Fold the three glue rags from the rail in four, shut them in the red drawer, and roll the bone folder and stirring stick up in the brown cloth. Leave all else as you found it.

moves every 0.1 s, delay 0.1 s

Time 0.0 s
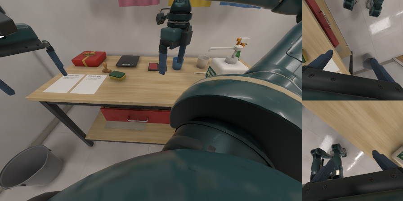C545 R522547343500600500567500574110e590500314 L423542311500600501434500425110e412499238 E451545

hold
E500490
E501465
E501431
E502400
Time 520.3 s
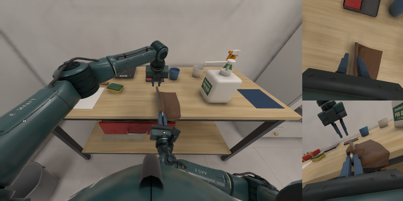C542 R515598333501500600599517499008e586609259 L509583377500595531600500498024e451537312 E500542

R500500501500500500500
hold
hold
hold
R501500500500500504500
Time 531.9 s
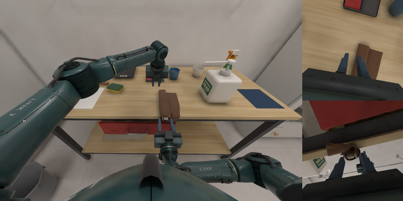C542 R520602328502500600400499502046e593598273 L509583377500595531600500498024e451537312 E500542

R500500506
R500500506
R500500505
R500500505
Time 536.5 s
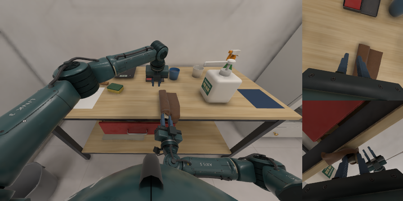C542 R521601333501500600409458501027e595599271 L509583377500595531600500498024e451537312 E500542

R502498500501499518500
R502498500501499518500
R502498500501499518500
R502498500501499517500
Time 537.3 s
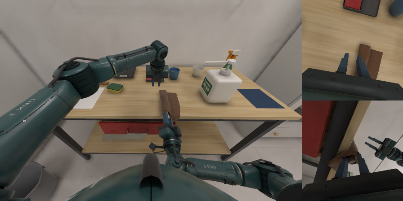C542 R523600333501500600442418500027e596600266 L509583377500595531600500498024e451537312 E500542

R503499500501500518500e501501496
R502499500502500518500
R502499500502499517500
R503499500501499517500
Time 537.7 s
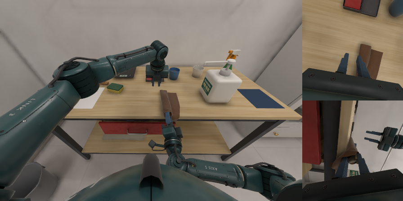C542 R524599333501499600465406499027e597601264 L509583377500595531600500498024e451537312 E500542

R503499500501500518500
R503499500501500518500
R503500500501500518500
R503500500501500518500e501500496
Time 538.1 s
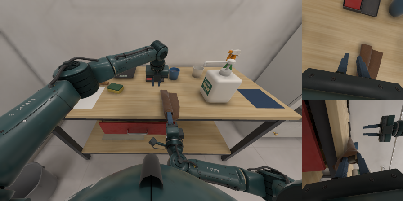C542 R525599333501499600491400499027e597602261 L509583377500595531600500498024e451537312 E500542

R503500500501500518500
R503499500501500517500
R503499500501500517500
R503499500502500518500
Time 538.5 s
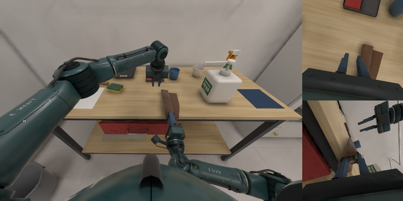C542 R526599333502499600516401499027e598603259 L509583377500595531600500498024e451537312 E500542

R503500500502501518500
R503500500501501518500
R502500500501500518500
R503500500501500518500e502500497
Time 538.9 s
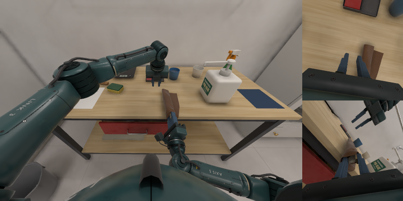C542 R527600333502499600542409498027e598604256 L509583377500595531600500498024e451537312 E500542

R503500500501500517500
R503499500501501517500
R503500500501501518500
R503500500501501518500
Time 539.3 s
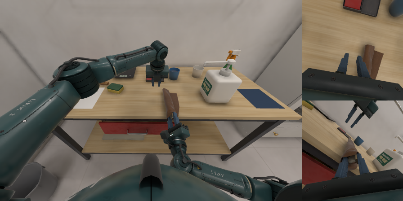C542 R529600333503499600563423498027e598604254 L509583377500595531600500498024e451537312 E500542

R503500500501500518500
R503500500501500518500
R503500500501501518500
R503501499501501518500e500501496
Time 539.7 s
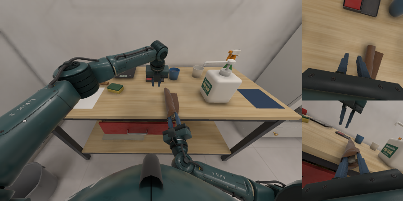C542 R530600333502500600581442498027e598605251 L509583377500595531600500498024e451537312 E500542

R503500500501501518500
R503500500501501517500
R503500500501501517500
R503501500501501518500
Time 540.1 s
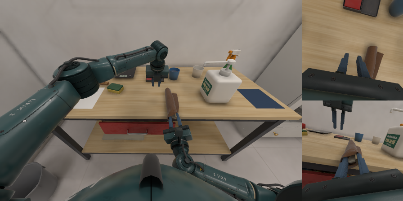C542 R531600333503499600593465497027e599605250 L509583377500595531600500498024e451537312 E500542

R503501500501501518500
R503501500500501518500
R502500500500501517500
R501500500501501514500
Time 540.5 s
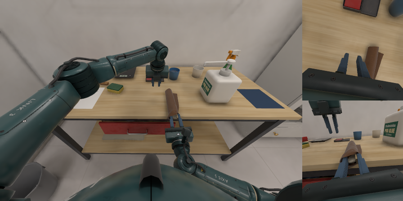C542 R532600333503500600599490497027e598606247 L509583377500595531600500498024e451537312 E500542

R500501499501500510500
R500500500500500506500
Re502499503
hold
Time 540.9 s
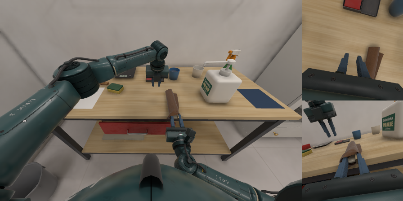C542 R533600333503500600600500497027e599606246 L509583377500595531600500498024e451537312 E500542

hold
hold
hold
hold
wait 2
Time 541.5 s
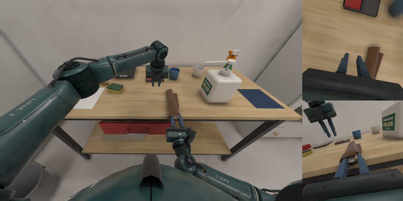C542 R532600333503500600600500497027e599606247 L509583377500595531600500498024e451537312 E500542

hold
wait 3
R501500500500501503500
R501500500500501507500
R501499499501502511500
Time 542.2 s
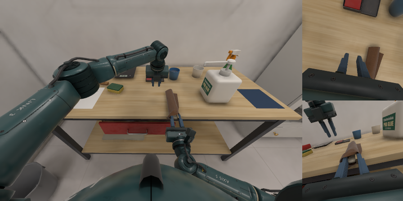C542 R533600333503500600600503497026e599606246 L509583377500595531600500498024e451537312 E500542

R502499499501502513500
R502500500501502515500
R502500500501501515500
R503499500500502515500
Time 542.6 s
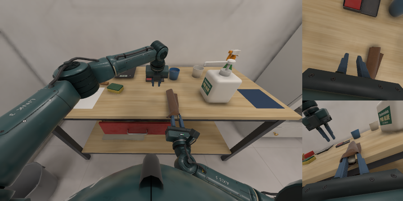C542 R533600333504500600597522496026e597607244 L509583377500595531600500498024e451537312 E500542

R503499499500502515500
R503500499500502515500
R503499500501502515500e500501497
R503499500501502515500
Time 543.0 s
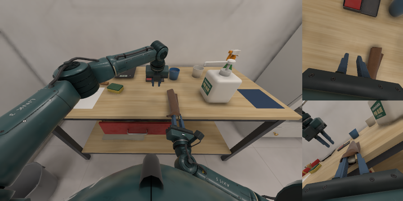C542 R534600333506500600590543495026e597608242 L509583377500595531600500498024e451537312 E500542

R502500500501502515500
R502500500501502515500
R503500500501502515500
R504500500501502515500
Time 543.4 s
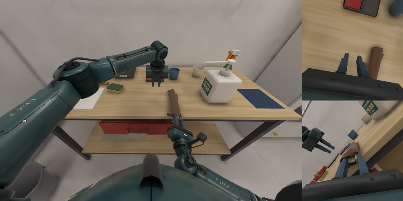C542 R535600333508499600579561494026e595608240 L509583377500595531600500498024e451537312 E500542

R503500499500502516500
R503500499500502516500
R503500500501502515500
R503500500502502515500e499501498
